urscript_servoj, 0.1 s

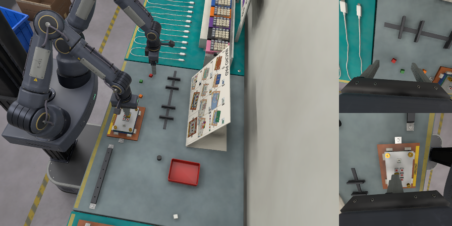R joints -78 68 -62 113 54 50 75, 361 -6 891, 0 0 -100, -100 -6 0, 0. L joints -1 30 -17 108 -17 39 6, 430 304 897, 1 0 -100, 12 -99 0, 90. Torso joints 537. Base. Camera 636 -608 1912, -7 53 -85, 99 16 2
servoj([-1.3622, 1.1824, -1.0890, 1.9773, 0.9463, 0.8796, 1.3051]) # right
rq_move(255) # right
servoj([-0.0151, 0.5304, -0.3045, 1.8841, -0.2993, 0.6758, 0.1062]) # left
rq_move(46) # left
set_torso([0.537])
set_base([0.000, 0.000, 0.0000])

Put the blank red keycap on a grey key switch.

servoj([-1.2621, 1.0984, -1.1196, 2.0019, 0.8642, 0.8527, 1.0639]) # right
rq_move(185) # right
servoj([0.0297, 0.5655, -0.2974, 1.9612, -0.3413, 0.5653, 0.0254]) # left
rq_move(139) # left
